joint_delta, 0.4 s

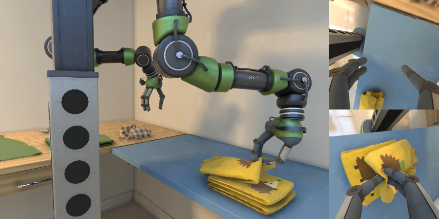R joints 19 -2 88 -16 -93 -115, 373 -300 913, -23 45 -86, 3 89 46, 0, tips 0 -7 144, 12 7 147, -12 11 146. L joints -25 -42 135 -31 -66 -128, 253 196 1027, -1 0 -100, 93 37 -1, 76, tips 0 47 146, 12 -45 147, -12 -46 147. Torso joints 833. Base. Camera -178 -701 1133, 48 87 -12, 88 -48 2

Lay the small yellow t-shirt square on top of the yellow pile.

R486497486469539498500t500512494i500487494m500488495 L500500500500500500501t500500500i500500500m500500500 B500500500
